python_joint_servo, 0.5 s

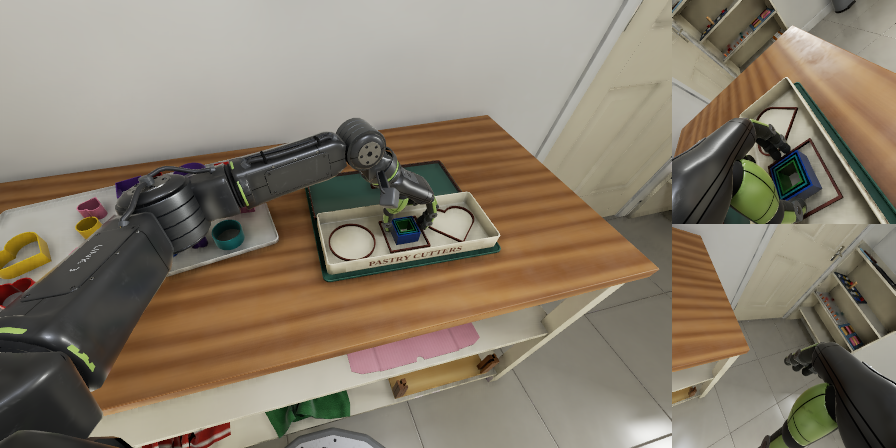R joints 80 104 -47 122 -98 91 -134, 330 -484 270, 1 0 -100, 87 -49 1, 96, tips 15 -12 123, 21 106 124, 4 106 125, -13 107 122, -28 104 102. L joints 72 15 -75 76 79 -59 -13, 539 -56 41, 0 0 -100, -37 93 0, 56, tips 15 -11 124, 24 -83 126, 6 -82 125, -10 -41 63, -22 -40 56. Torso joints 348. Base. Head 10 48. Camera 99 11 515, 65 12 -75, 17 -98 0
right.servo_j([1.388, 1.810, -0.819, 2.121, -1.710, 1.587, -2.344])
right.gripper.move(0.096)
right.move_thumb(0.015, -0.012, 0.123)
right.move_index(0.021, 0.106, 0.124)
right.move_middle(0.004, 0.106, 0.125)
right.move_ring(-0.013, 0.107, 0.122)
right.move_little(-0.028, 0.104, 0.102)
left.servo_j([1.262, 0.266, -1.307, 1.318, 1.373, -1.025, -0.228])
left.gripper.move(0.056)
left.move_thumb(0.015, -0.011, 0.124)
left.move_index(0.024, -0.083, 0.126)
left.move_middle(0.006, -0.082, 0.125)
left.move_ring(-0.010, -0.041, 0.063)
left.move_little(-0.022, -0.040, 0.056)
torso.move(0.348)
base.move(0.000, 0.000, 0.000)
head.move(0.174, 0.842)

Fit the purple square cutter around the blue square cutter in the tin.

right.servo_j([1.387, 1.811, -0.821, 2.123, -1.711, 1.585, -2.342])
left.servo_j([1.343, 0.301, -1.288, 1.373, 1.407, -1.089, -0.156])
left.gripper.move(0.066)
left.move_thumb(0.015, -0.006, 0.124)
left.move_index(0.024, -0.088, 0.125)
left.move_middle(0.006, -0.087, 0.125)
left.move_ring(-0.010, -0.040, 0.066)
left.move_little(-0.022, -0.040, 0.059)
torso.move(0.349)
